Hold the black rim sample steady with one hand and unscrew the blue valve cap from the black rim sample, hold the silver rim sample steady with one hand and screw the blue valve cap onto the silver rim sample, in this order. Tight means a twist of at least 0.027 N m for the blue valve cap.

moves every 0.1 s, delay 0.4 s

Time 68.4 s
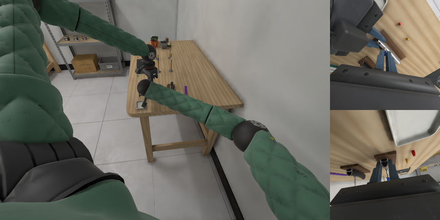C545 R478644433503572569400500505019e578603317 L480633438500600500455500589007e393509375

L501498498500558499500
L501498498500559499500
L501498498500558500500
L501498498500559500500
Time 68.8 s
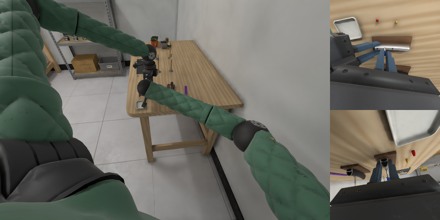C545 R478644433503572569400500505019e578603317 L480633438499600500546500589007e389516375

L501498498500558500500
L500498498500558500500
L500498498500558500500
L500498498500554500500
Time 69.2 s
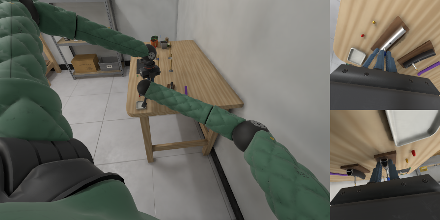C545 R478644433503572569400500505019e578603317 L480634439500600500597500525007e387519375

L500498498500535500500
L500498498500515500507
hold
hold
